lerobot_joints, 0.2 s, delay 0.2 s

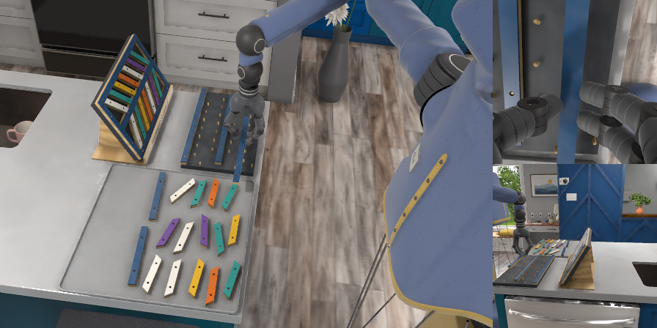R joints 105 74 -120 120 -75 -4 -47, 569 -503 1002, 0 0 -100, -100 -2 0, 14, tips 0 -24 176, 15 13 177, -15 13 178. Torso joints 843. Base. Camera 483 885 2149, 4 -74 -67, -99 -11 6
{"j1.pos": 105.5, "j2.pos": 73.8, "j3.pos": -120.3, "j4.pos": 119.7, "j5.pos": -74.7, "j6.pos": -4.0, "j7.pos": -47.1, "grip.pos": 9, "thumb_x.pos": 0.0, "thumb_y.pos": -23.7, "thumb_z.pos": 175.9, "index_x.pos": 15.2, "index_y.pos": 13.2, "index_z.pos": 177.3, "middle_x.pos": -15.2, "middle_y.pos": 12.6, "middle_z.pos": 177.9, "t1.pos": 842.8, "forward.pos": 0.0, "left.pos": 0.0, "turn_left.pos": 0.0}

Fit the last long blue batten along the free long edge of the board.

{"j1.pos": 107.3, "j2.pos": 81.9, "j3.pos": -121.3, "j4.pos": 116.7, "j5.pos": -76.8, "j6.pos": -4.6, "j7.pos": -57.6, "grip.pos": 0, "thumb_x.pos": 0.0, "thumb_y.pos": -10.4, "thumb_z.pos": 171.1, "index_x.pos": 15.2, "index_y.pos": 4.0, "index_z.pos": 173.7, "middle_x.pos": -15.2, "middle_y.pos": 2.3, "middle_z.pos": 173.9, "t1.pos": 843.8, "forward.pos": 0.0, "left.pos": 0.2, "turn_left.pos": 0.0}
